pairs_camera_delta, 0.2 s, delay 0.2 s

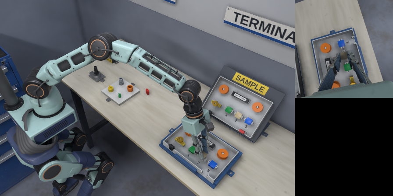R 223 215 989, 27 85 46, -71 50 -50, 26. Base. Camera 905, -1 -72 -69

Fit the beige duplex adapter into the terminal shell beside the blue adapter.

position x=+1 y=+4 z=+2 rotation rx=+0.0 ry=-0.4 rz=-0.3 grip=-26 | base forward=+0 left=+0 turn_left=+0.0
